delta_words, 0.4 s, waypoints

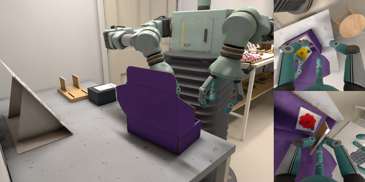R 112 281 657, 31 91 -29, 66 -42 -62, 2, tips 0 -13 146, 4 5 145, -7 5 143. L 237 253 585, -18 98 6, 75 18 -64, 64, tips 0 40 147, 35 -20 147, -35 -20 147. Base. Camera 416, -1 33 94, 100 3 0

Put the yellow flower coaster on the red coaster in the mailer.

R right 2 down 43 near 5 tipnear 2 tipright 2 open 1t500518490i487485488m514491490 L away 1 close 1t500500500i500500500m499500500 B500500500
